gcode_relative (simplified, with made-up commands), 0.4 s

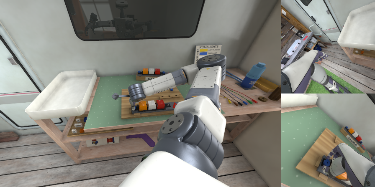R 388 -468 54, 1 -1 -100, 62 -78 1, 15, tips 17 25 124, 15 65 125, 6 45 70, -10 42 62, -22 41 56. L 625 2 258, 0 0 -100, -100 0 0, 96, tips 15 12 123, 21 -106 124, 4 -106 125, -13 -107 122, -28 -104 102. Base. Head -59 39. Camera 95 -73 553, 40 -67 -63, -86 -52 0

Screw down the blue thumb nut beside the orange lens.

T1 G91 G1 X0.0 Y0.0 Z0.0 A0.0 B0.0 C0.0 S7.1
T1 M100 (thumb) -17.4 7.5 0.1
T1 M100 (index) 16.3 -7.8 0.1
